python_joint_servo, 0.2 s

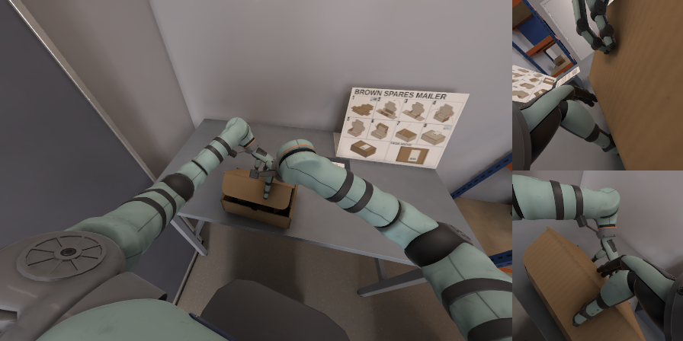R joints 68 12 -55 100 72 -102 101, 417 140 151, -19 23 -95, 92 37 -10, 80, tips 13 -7 104, 17 86 105, 3 85 105. L joints 49 31 -18 63 120 -112 -23, 525 175 55, -23 -13 -97, -13 99 -10, 80, tips 13 7 104, 18 -85 105, 4 -86 105. Torso joints 264. Base. Head 22 43. Camera 123 33 569, 60 28 -75, 38 -93 -4
right.servo_j([1.185, 0.218, -0.952, 1.752, 1.259, -1.784, 1.765])
right.gripper.move(0.080)
right.move_thumb(0.013, -0.007, 0.104)
right.move_index(0.017, 0.086, 0.105)
right.move_middle(0.003, 0.085, 0.105)
left.servo_j([0.854, 0.536, -0.322, 1.104, 2.103, -1.948, -0.406])
left.gripper.move(0.080)
left.move_thumb(0.013, 0.007, 0.104)
left.move_index(0.018, -0.085, 0.105)
left.move_middle(0.004, -0.086, 0.105)
torso.move(0.264)
base.move(0.000, 0.000, 0.000)
head.move(0.387, 0.751)

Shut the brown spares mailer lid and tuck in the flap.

right.servo_j([1.157, 0.219, -0.970, 1.744, 1.182, -1.732, 1.727])
right.gripper.move(0.077)
right.move_thumb(0.012, -0.004, 0.105)
right.move_middle(0.003, 0.086, 0.105)
left.servo_j([0.856, 0.535, -0.322, 1.098, 2.104, -1.949, -0.409])
left.move_index(0.017, -0.086, 0.105)
left.move_middle(0.004, -0.085, 0.105)
base.move(0.000, 0.000, 0.001)
